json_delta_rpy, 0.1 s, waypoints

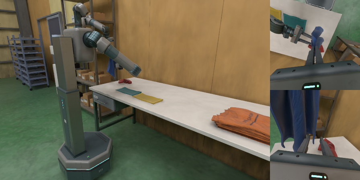R 557 116 1023, 27 89 -38, 95 -30 -1, 45. L 499 145 1226, 19 -6 -98, -40 91 -14, 5. Base. Camera -644 -1474 1356, 66 69 -30, 72 -69 -1

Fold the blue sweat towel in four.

{"right": {"rotation": {"roll": -0.2, "pitch": -0.4, "yaw": 0.3}, "grip": 0.16}, "left": {"position": {"x": 0.3, "y": -0.4, "z": 0.0}, "rotation": {"roll": 0.0, "pitch": 0.0, "yaw": 0.2}, "grip": 0.00}, "base": {"forward": 0.2, "left": 0.3, "turn_left": 0.0}}
